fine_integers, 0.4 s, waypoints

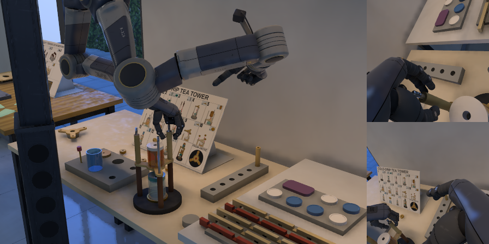R 384 -323 471, -44 63 -64, 82 57 0, 96, tips 15 -12 123, 24 103 125, 7 106 126, -10 40 66, -21 39 59. L 291 -71 226, 6 2 -100, -95 31 -5, 26, tips 15 -27 124, 23 -68 126, 6 -67 125, -10 -41 63, -21 -39 57. Base. Camera -110 -1365 772, 31 89 -35, 94 -34 -2
38380,-32284,47131,-10753,-20557,-5021,9600,1542,-1204,12308,2379,10342,12508,669,10626,12554,-972,4034,6606,-2149,3882,5931,29111,-7082,22582,-18082,25017,-310,2578,1452,-2661,12388,2335,-6781,12553,632,-6696,12512,-984,-4112,6349,-2120,-3872,5691,0,0,0

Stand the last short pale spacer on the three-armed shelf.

38391,-32269,47133,-10753,-20570,-5028,9600,1547,-1232,12318,2410,10623,12397,676,10647,12551,-974,4047,6602,-2133,3880,5940,30571,-3376,32141,-19548,26045,-2147,2549,1456,-2610,12469,2327,-6757,12555,635,-6745,12514,-982,-4016,6560,-2048,-3879,5843,-1,-9,1
